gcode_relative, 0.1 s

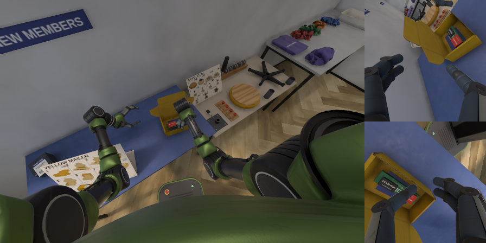R 520 -102 178, -23 13 -96, -84 48 26, 29, tips 0 -24 145, 12 22 146, -12 22 146. L 595 182 280, 44 -81 -39, -54 11 -83, 80, tips 0 49 146, 12 -48 146, -12 -48 147. Base. Camera 100 -14 992, 48 -10 -87, -20 -98 0

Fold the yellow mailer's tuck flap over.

T1 G91 G1 X0.0 Y0.0 Z0.0 A0.0 B0.0 C0.0 S29.7
T2 G91 G1 X0.0 Y0.0 Z0.0 A0.0 B0.0 C0.0 S79.8
M100 (base) 4.7 -5.1 1.5
